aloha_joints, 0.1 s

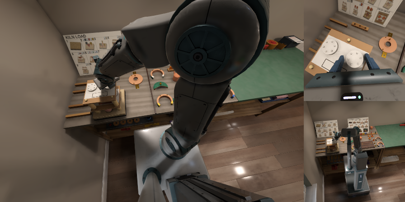R joints -23 5 25 126 -33 20 45, 414 323 1042, 48 28 -83, 51 -86 0, 65. Torso joints 497. Base. Camera -9 139 1493, 51 -9 -86, -17 -99 0
[-0.393, 0.082, 0.435, 2.194, -0.575, 0.352, 0.777, 0.59, 0.497, 0.000, 0.000, 0.000]

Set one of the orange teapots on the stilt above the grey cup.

[-0.383, 0.073, 0.442, 2.186, -0.543, 0.364, 0.745, 0.59, 0.497, 0.000, 0.000, 0.000]
